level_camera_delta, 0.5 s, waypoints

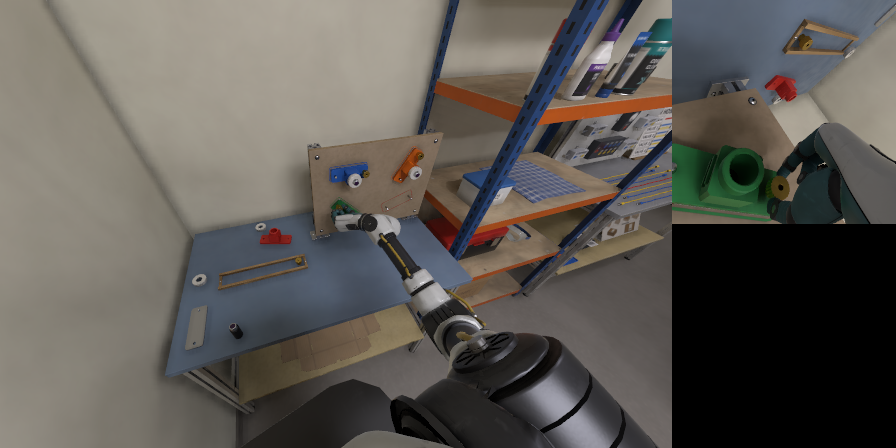R 13 532 664, -30 0 95, -85 46 -27, 12, tips 13 27 125, 15 63 126, 6 45 70, -9 41 62, -22 40 57. Base. Head -30 42. Camera 1544, 0 67 74, 100 0 0

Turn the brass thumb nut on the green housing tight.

R501500500500500500498t487503500i514499500m500500499r500500500l500500500 B500500500
